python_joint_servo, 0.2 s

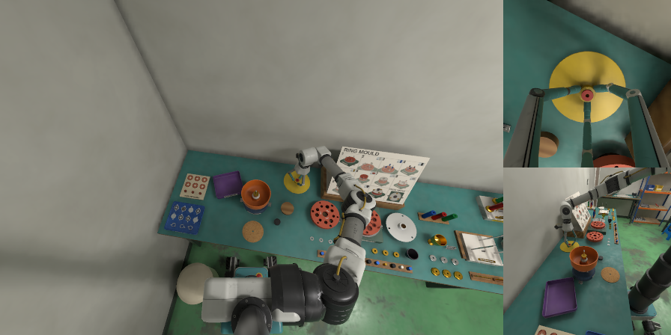R joints 59 37 -77 52 -106 70 -59, 615 -293 19, 0 0 -100, -28 -96 0, 27, tips 0 -20 199, 18 10 199, -16 10 199. Torso joints 488. Base. Camera 44 -10 1225, 48 0 -88, -1 -100 0
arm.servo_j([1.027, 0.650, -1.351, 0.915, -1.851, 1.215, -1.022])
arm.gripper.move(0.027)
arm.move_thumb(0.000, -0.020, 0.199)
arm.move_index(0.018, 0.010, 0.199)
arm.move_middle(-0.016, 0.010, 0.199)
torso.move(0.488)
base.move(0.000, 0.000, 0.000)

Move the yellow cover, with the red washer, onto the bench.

arm.servo_j([1.025, 0.647, -1.351, 0.910, -1.852, 1.210, -1.023])
arm.gripper.move(0.012)
arm.move_thumb(0.000, -0.008, 0.196)
arm.move_index(0.000, 0.000, 0.192)
arm.move_middle(0.001, 0.001, 0.192)
